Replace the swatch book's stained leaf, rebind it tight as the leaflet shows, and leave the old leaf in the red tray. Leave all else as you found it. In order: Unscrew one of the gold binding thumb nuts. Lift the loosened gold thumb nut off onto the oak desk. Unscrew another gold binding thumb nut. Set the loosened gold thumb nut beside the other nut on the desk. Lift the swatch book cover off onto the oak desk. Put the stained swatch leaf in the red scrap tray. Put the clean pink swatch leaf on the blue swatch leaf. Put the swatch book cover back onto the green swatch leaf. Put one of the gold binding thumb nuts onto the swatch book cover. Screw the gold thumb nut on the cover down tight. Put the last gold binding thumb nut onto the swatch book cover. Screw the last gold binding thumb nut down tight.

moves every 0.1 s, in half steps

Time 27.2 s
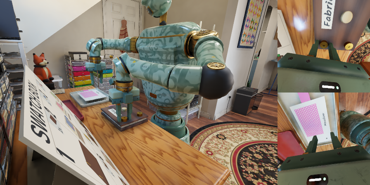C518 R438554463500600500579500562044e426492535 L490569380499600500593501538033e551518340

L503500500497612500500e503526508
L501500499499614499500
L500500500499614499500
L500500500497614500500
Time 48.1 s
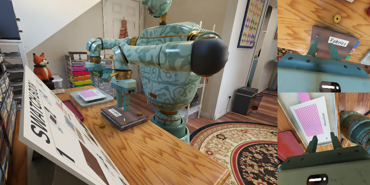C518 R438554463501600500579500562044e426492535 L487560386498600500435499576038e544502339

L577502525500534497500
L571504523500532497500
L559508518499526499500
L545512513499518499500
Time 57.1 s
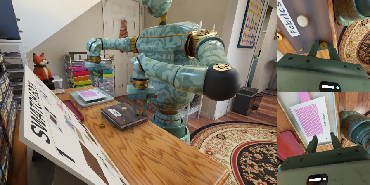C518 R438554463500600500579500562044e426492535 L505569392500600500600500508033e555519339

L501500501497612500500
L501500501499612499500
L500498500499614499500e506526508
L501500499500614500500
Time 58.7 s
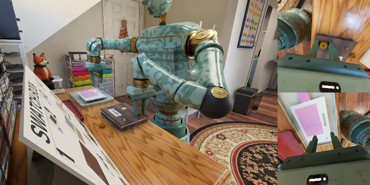C518 R438554463500600500579500562044e426492535 L505569392499600500419499442033e558535346

L501500501500500500467
hold
hold
hold
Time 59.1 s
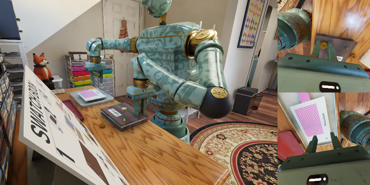C518 R438554463500600500579500562044e426492535 L506569392499600500419499442022e558535346

L500500500500492500500
L500500500500452500500
L500500500503412500500e496480489
L500500500503390500500
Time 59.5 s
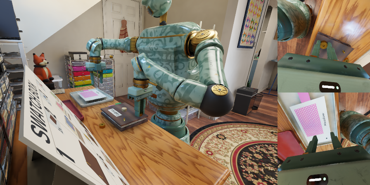C518 R438554463500600500579500562044e426492535 L506569392500600500442499419022e558532345

L500500500501386501500e496476489
L500498500501386501500
L500498500501388501500
L500498500501388501500e495478490
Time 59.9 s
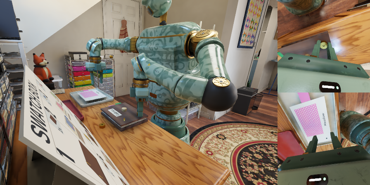C518 R438554463500600500579500562044e426492535 L506569392500600500521500402022e556526342

L500498500501386501500
L500498500501386501500
L500498500503386503500
L500498500503386503500e500484494
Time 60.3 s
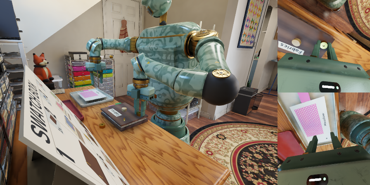C518 R438554463500600500579500562044e426492535 L506569392500600500587500451022e555521340

L500498500501386501500
L500498500501386501500
L500498500501386501500
L500498500501386501500e498484496
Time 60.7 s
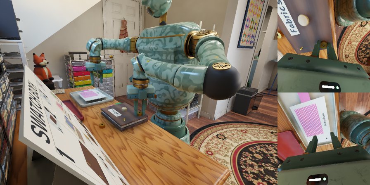C518 R438554463500600500579500562044e426492535 L506569392500600500595500532022e554517339

L500498500501386501500
L500498500501386501500
L500498500501388501500
L500498500501388501500
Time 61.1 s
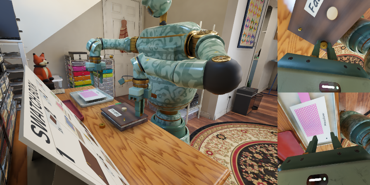C518 R438554463500600500579500562044e426492535 L506569392501600500540500592022e553513338

L500498500502386504500e500488497
L500498500502386504500
L501498501501386501500
L500498503503386500500
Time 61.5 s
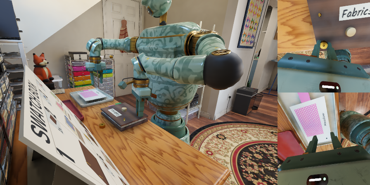C518 R438554463500600500579500562044e426492535 L506569392500600499459501591022e552509337

L500498503503394503500
L500498503503432503500
hold
hold
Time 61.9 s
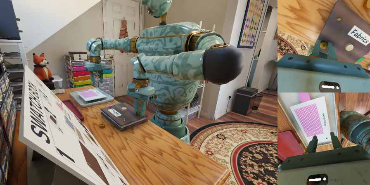C518 R438554463500600500579500562044e426492535 L506569392500600499419500559022e552506337

hold
L500498503500546500511e507516501
L500498503500594500500
L500498500500614500500
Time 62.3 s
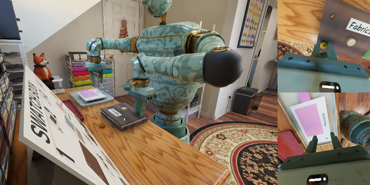C518 R438554463500600500579500562044e426492535 L506569392500600499443500582022e552509337

L500498500499614499500
L500498500499614499500
L500500500499614499500e506522502
L501500499497614500500
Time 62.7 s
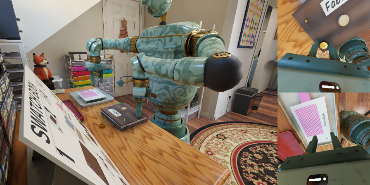C518 R438554463500600500579500562044e426492535 L505569392500600500523500597033e553512338

L501500501497614500500
L501498501499614499500
L500500500499614499500e506524505
L500500500497612500500
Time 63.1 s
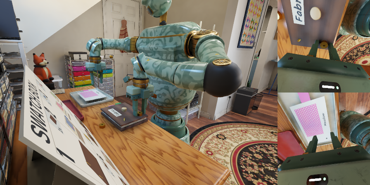C518 R438554463500600500579500562044e426492535 L505569392500600500588500548033e554516339

L500500500497612500500
L501498501497614500500
L501500501499614499500e507526507
L501500499499614499500
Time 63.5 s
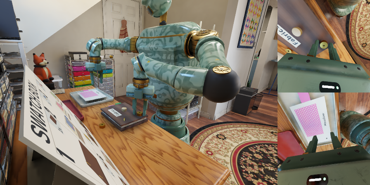C518 R438554463500600500579500562044e426492535 L505569392500600500594500467033e555521340

L501500499499614499500
L501500501497614500500
L501500501499614501500e506528511
L501498501500612500500
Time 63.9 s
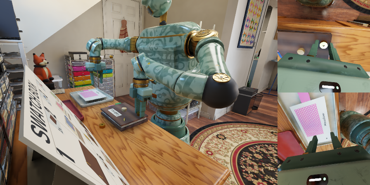C518 R438554463500600500579500562044e426492535 L505569392499600500538500408033e557525342

L500500500499612499500
L500500500497614500500e502526513
L501500501499614499500
L501500501499614499500e505530515
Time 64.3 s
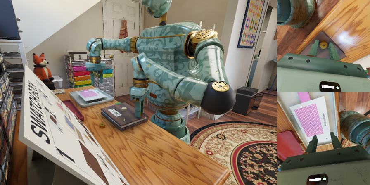C518 R438554463501600500579500562044e426492535 L505569392500600500467500406033e557531344

L500498500499606499500
L500500500499566501500
L500500500500524500500
hold
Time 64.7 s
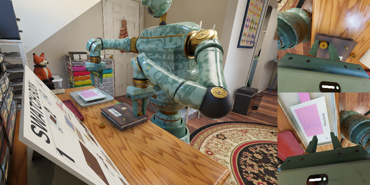C518 R438554463500600500579500562044e426492535 L505569392500600500419500442033e558534346

hold
hold
L503500500499500501467
hold
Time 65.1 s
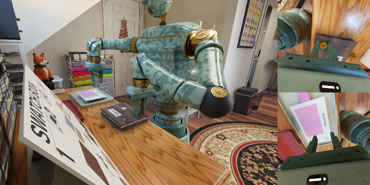C518 R438554463500600500579500562044e426492535 L506569392499600500419499442024e558534346

hold
L500498500
L500498500500474500500
L500498500500430500500e497484492
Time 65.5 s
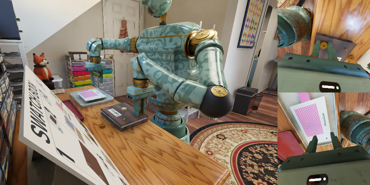C518 R438554463500600500579500562044e426492535 L506569392500600500427500431024e558534346

L500498500501398501500
L500498500501388501500
L500498500501386501500
L500498500501386501500e495478488
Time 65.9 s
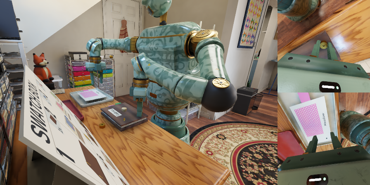C518 R438554463500600500579500562044e426492535 L506569392500600499501499400024e557528343

L500498500501386501500
L500498500501386501500
L500498500501386501500
L500498500501386501500e498480493
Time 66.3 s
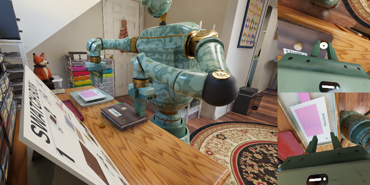C518 R438554463500600500579500562044e426492535 L506569392500600499575499434024e555523341

L500498500503388503500
L500498500503388503500
L500498500501386501500
L500498500501386501500e495482493
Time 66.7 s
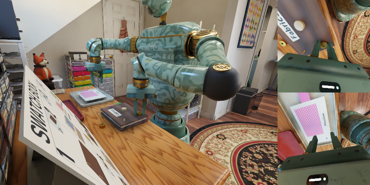C518 R438554463500600500579500562044e426492535 L505569392500600499599500511024e555518339

L500498500501386501500
L500498500501386501500
L500498500501386501500
L500498500501386501500e498484496
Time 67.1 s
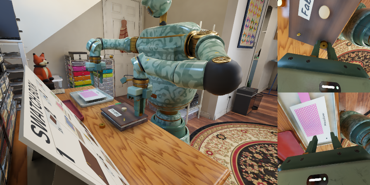C518 R438554463500600500579500562044e426492535 L505569392500600500558500581024e554514338

L501498501501386501500
L501498501501386501500
L501496501501388501500
L501496501504388501500
